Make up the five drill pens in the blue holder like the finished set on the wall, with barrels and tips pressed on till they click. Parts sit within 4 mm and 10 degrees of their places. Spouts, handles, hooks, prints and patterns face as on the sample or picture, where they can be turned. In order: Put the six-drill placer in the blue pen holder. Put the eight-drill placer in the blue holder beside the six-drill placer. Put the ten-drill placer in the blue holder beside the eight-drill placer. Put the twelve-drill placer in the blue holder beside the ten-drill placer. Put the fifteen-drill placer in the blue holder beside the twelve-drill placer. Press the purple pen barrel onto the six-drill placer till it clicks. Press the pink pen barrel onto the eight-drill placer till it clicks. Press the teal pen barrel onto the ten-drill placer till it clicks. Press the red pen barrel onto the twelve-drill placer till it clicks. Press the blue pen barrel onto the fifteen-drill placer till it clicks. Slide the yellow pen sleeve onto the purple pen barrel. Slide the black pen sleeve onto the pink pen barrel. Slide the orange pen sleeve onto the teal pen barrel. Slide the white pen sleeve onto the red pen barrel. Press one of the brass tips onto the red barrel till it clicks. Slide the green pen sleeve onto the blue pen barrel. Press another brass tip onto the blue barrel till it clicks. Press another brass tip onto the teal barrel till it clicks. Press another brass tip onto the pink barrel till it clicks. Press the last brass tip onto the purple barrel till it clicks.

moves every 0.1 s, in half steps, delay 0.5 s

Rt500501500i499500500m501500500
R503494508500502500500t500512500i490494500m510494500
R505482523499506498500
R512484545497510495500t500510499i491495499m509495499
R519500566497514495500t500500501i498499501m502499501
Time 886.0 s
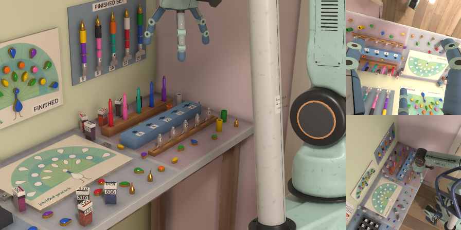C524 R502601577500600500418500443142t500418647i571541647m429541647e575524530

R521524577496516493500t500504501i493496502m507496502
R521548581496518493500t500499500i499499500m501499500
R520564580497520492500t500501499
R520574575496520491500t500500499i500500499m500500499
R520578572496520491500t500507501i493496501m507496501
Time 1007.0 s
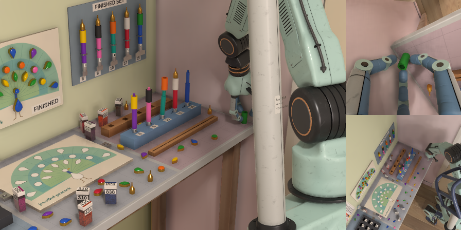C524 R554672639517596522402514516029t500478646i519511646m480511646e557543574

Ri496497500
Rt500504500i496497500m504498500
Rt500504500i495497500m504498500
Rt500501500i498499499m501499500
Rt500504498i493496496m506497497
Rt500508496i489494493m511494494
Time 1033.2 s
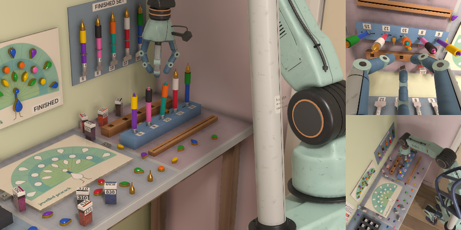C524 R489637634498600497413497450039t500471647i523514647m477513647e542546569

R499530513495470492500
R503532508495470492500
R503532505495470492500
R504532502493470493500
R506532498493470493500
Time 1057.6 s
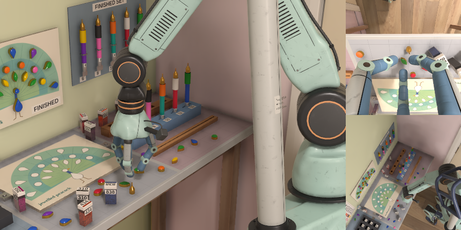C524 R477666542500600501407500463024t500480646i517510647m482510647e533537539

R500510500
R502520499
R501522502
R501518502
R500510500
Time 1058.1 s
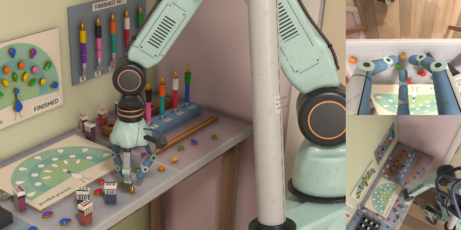C524 R477669540500600500407500463024t500480646i517510647m482510647e532538539

hold
hold
Rt500504500i496497500m504498500
hold
R499500498t500504500i496497500m504498500
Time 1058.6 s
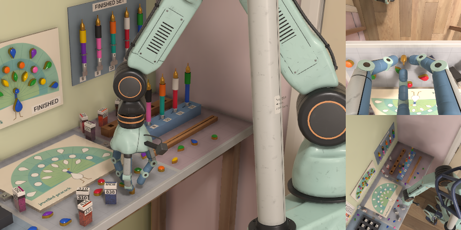C524 R477673540500600500407500463024t500480646i517510647m482510647e529540539

Rt500504500i495498500m504498500
Rt500504500i495498500m504498500
Rt500504500i495498500m504497500
Rt500504500i495497500m505497500
Rt500504500i495497500m505497500
Rt500504501i495497500m505497500
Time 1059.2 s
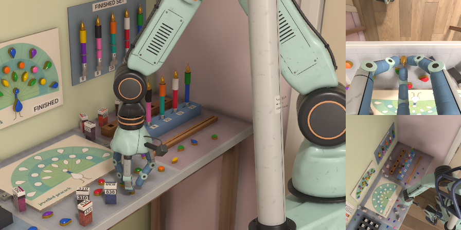C524 R477673540500600500407500463016t500484646i514508647m486508647e529540539

Rt500504500m505497499
Rt500502499i497498498m503498498
Rt500504497i493496495m506497496
R500498500
R500478504i495497496
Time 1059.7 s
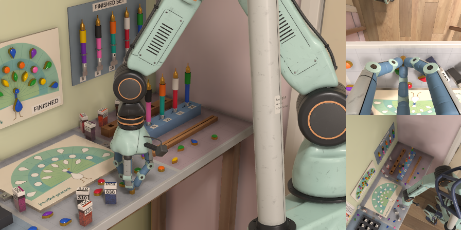C524 R477673539500600500407500463003t500490646i507504647m492505647e528540539

R501454509i496497497
R501442531
R500442555
R498444570
R497442580
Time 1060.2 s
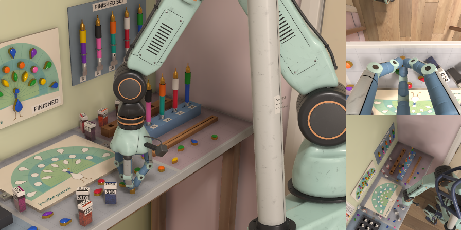C524 R477673539500600500407500463000t500491647i505503647m493504647e529540539

R498444582
R498442582
R497442580
R497438580m504496497
R498438578
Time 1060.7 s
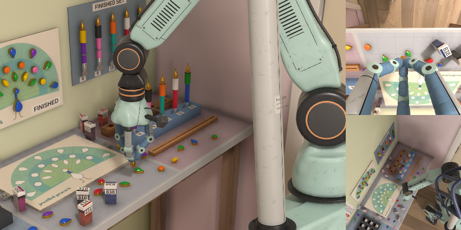C524 R476658551499600500407499463000t500491646i505503646m494504647e539535541

R499440577
R497444580
R496454583
R496476583
R498496578
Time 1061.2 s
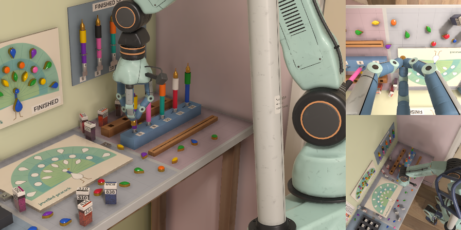C524 R476642573499600500407499463000t500491646i505503646m494504647e545533545

R499514558
R499522536
R499516517
hold
hold
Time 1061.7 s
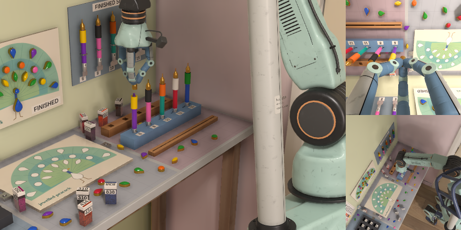C524 R475629596500600500407500463000t500491646i505503646m493503646e544536551

hold
R497506499
R494510499502500499500
R496512498
R496512498503500501500
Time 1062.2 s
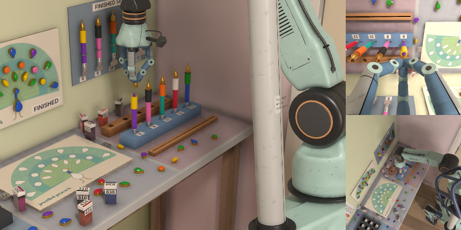C524 R475632605500600500407500463000t500491646i505503646m493503646e540539555

R497514499
R500514500
R500512500t500505497i496498498
R500510500
R500518500
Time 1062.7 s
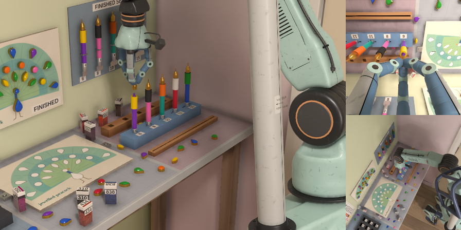C524 R474634605500600501407501463000t500491646i505503646m493503646e540539556

R500526500
R500522500
Rt500503499i495496497m506497497
R500510500
R501504502
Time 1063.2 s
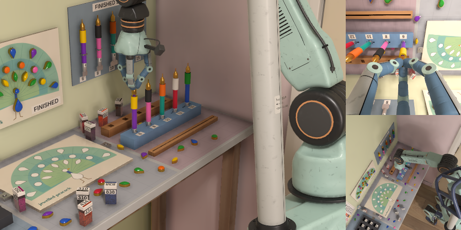C524 R474637605500600502407501463000t500492646i505503646m493503646e539540556

R501502502
hold
hold
Rt500502499i497498499m503499499
R500502500t500500499i499500500m501500500
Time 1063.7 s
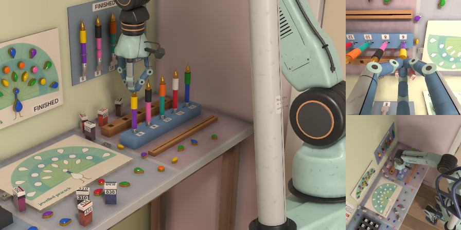C524 R474639605499600502407500463000t500491646i505503646m493503646e538540556

R500500500t500498500i502501500m498501500
R500496500t500496500i504502500m496502500
R500472500t500489501i511506500m490506500
R500444500t500483500i518510500m484510500
R502420499497500499500t500486500i515509500
R504406502m491505500
R509408511
R516422521
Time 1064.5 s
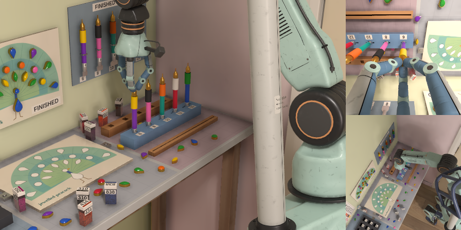C524 R474638605500600502407501463005t500488646i508504646m491505646e539540556

R524448530
R528480537
R523508533
R518522524
R510518512
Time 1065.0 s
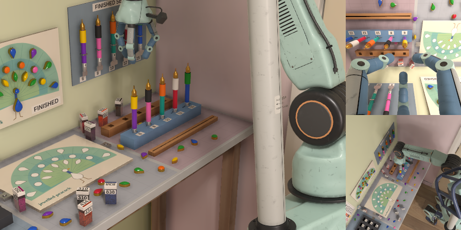C524 R476615606500600501407500463040t500472646i524514646m476514646e543537553

R504506502500500500500
hold
hold
hold
hold
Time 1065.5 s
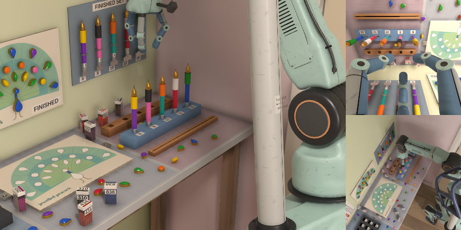C524 R482613614500600501407500463040t500472646i524514646m476514646e545537555

hold
hold
hold
hold
hold
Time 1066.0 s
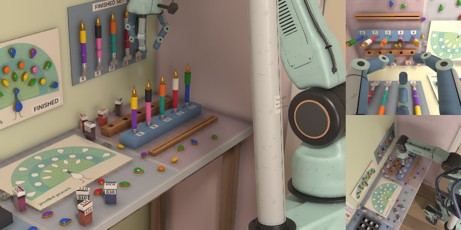C524 R482613614500600501407500463040t500472646i524514646m476514646e545537555

hold
hold
hold
hold
hold
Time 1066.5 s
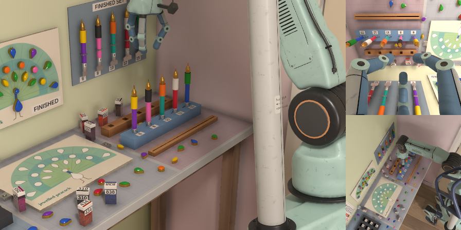C524 R482613614500600501407500463040t500472646i524514646m476514646e545537555

done
